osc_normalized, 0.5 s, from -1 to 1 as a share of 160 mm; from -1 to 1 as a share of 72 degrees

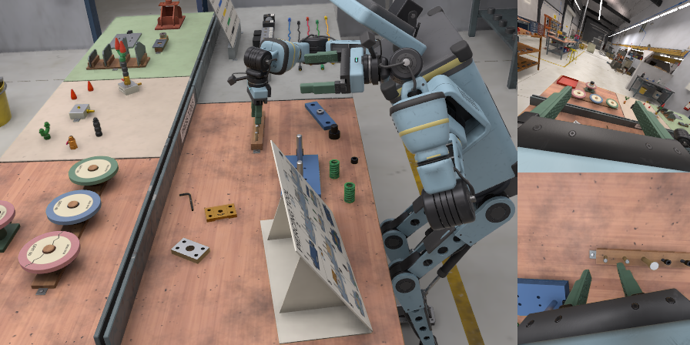R 583 -151 119, 9 3 -100, 27 -96 0, 47. L 413 410 512, 99 -11 -7, -10 -98 16, 110. Base. Camera 432 1586 1013, 8 -84 -54, -100 -5 -7

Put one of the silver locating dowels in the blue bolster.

[0.023, -0.013, -0.163, -0.018, 0.066, -0.004, 0.43, 0.000, 0.000, 0.000, 0.000, 0.000, 0.000, -1.00, 0.000, 0.000, 0.000]
